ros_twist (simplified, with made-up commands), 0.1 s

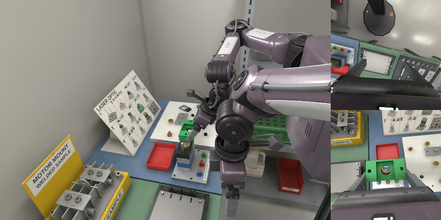R 422 -223 197, 49 -9 -87, -17 -98 0, 104. L 323 131 303, 0 0 -100, 0 100 0, 110. Base. Camera 387 491 782, 15 -82 -56, -99 -12 -9

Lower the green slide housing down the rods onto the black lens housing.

right_twist: {linear: {x: 0.041, y: -0.003, z: -0.031}, angular: {x: 0.00, y: 0.00, z: 0.00}}
right_gripper: {position: 0.094}
left_twist: {linear: {x: 0.004, y: 0.001, z: -0.001}, angular: {x: 0.00, y: 0.00, z: 0.00}}
left_gripper: {position: 0.110}
cmd_vel: {linear: {x: 0.000, y: 0.000}, angular: {z: 0.00}}
